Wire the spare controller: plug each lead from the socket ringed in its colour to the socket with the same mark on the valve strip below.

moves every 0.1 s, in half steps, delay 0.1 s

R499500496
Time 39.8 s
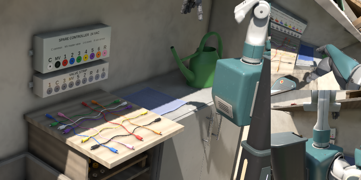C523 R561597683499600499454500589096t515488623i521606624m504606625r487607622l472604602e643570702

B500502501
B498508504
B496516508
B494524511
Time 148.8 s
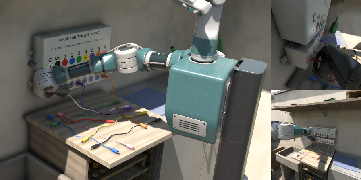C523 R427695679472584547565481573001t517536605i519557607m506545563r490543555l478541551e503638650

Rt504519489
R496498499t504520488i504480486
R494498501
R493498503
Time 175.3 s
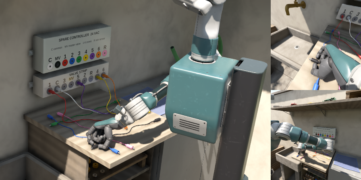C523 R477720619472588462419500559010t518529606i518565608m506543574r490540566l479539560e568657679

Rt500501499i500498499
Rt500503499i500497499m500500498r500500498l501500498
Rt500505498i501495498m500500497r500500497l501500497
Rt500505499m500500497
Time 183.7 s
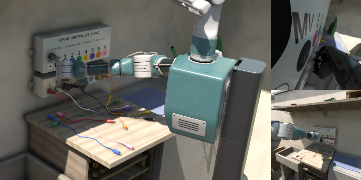C523 R445695704477585546569481570005t514534605i518562608m506546563r490543556l478542551e521650665

R521482480493500505500e522488519
R533472473484498500500t501500501m500499502r500499501l500499501e531482527
R544466467475496494500t502498501i499501500m500499505r500499502
R558474460466486480500t502498501m500500506r500498506l501498505
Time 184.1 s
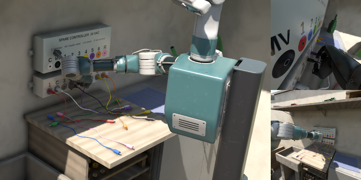C523 R450691699475589539568488572008t514532605i518564608m506545564r490543556l478541551e526648669

R570492452462476467500t502498501m500500506r500499504l501499504
R577520450464464461500i500501500m500499505r500499506l501499506
R579542448468456458500m500500502r500499505e553490526
R581558449473452457500t501499500m500500502r500498503l500499504e550486524
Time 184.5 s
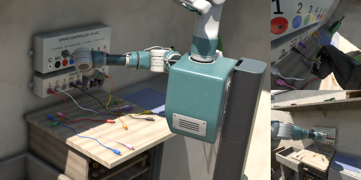C523 R466693689492599511549494587010t517530606i518565608m506544572r490541563l479540557e537647676

R579562450477450456500m500500502r500500502e544498516
R575566451481450457500r500500501e535508510
R569560456487454458500
R555552465491464465500m500500501
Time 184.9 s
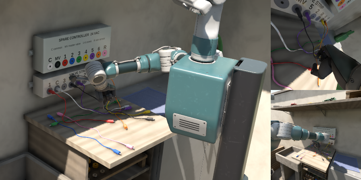C523 R483706678522597499513498599011t517529606i518565608m506544573r490540566l478539560e547646680

R536544475495476476500
R518530486499488487500
R506518493
R500506498
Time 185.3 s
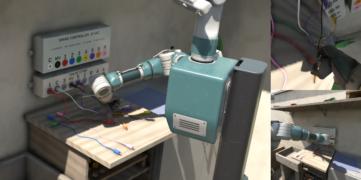C523 R490714674537593501498500600011t517529606i518565608m506544574r490540566l478539560e548649679

R500500498500500500500
R502498498
hold
hold
hold
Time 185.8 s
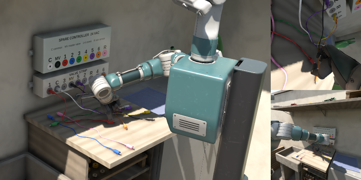C523 R490715674537593501498500600011t517529606i518565608m506544574r490540566l478539560e548649679

R500508498
R500516498
R500522498
R498524498t500502500i500498500
R498522498t500502499i500498499l501500499
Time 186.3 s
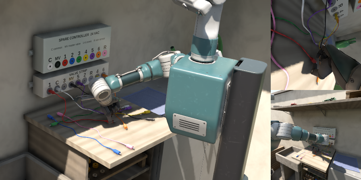C523 R490718674537593501498500600011t517529606i518565608m506544574r490540566l478539560e548650679

R498514498t500502500i500498500l501500500
Rt500501500i500499500
Rt500503499i500497500m500500498r500500498l500501498
Rt501505498i501495499m500500497r500500497l500500497
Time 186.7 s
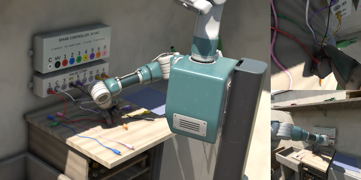C523 R490721675537593501498500600008t517531606i518563607m506544574r490540566l479539560e547652678

Ri501495499m500500497r500500497l501500497
R501504494t501504499i501496499m500500497r500500497l501500497
Rm500500497r500500497
Ri500496500m500500497r500500497l500500498
